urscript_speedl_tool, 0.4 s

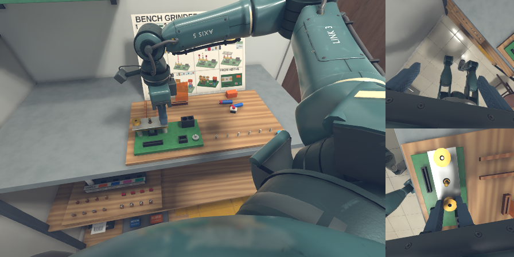R -88 348 387, 0 100 0, -26 0 97, 24. L -360 102 68, 0 100 0, 76 0 65, 110. Base. Head -40 46. Camera 442, 0 72 70, 100 0 0

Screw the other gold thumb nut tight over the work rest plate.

speedl(in_tool([0.000, 0.000, 0.000, 0.00, 0.00, -0.01]), a=5) # right
rq_move(175) # right
speedl(in_tool([0.000, 0.000, 0.000, 0.00, 0.00, 0.00]), a=5) # left
rq_move(0) # left
set_base([0.000, 0.000, 0.000])
set_head([0.00, 0.00])
